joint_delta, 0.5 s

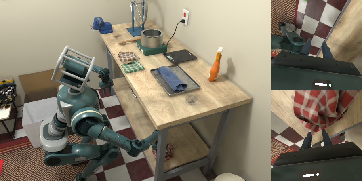R joints 57 31 -85 62 -120 72 -34, 522 -265 306, 2 -18 -98, 95 -30 7, 34. L joints 72 88 -76 141 -94 88 -27, 274 311 560, 0 0 -100, 99 17 0, 37. Torso joints 9. Base. Camera 42 -1081 1647, 27 75 -61, 94 -34 -1

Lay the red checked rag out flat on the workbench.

R494438546338580524525500
